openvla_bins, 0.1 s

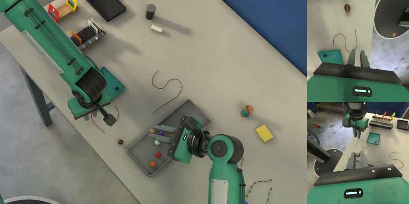R 4 82 997, -81 -16 56, 37 -88 29, 15. L -192 38 1112, -14 39 91, -85 42 -31, 16. Camera 1099, 13 -40 -91

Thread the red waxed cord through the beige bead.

128 128 128 128 128 128 22 129 129 132 128 128 128 37
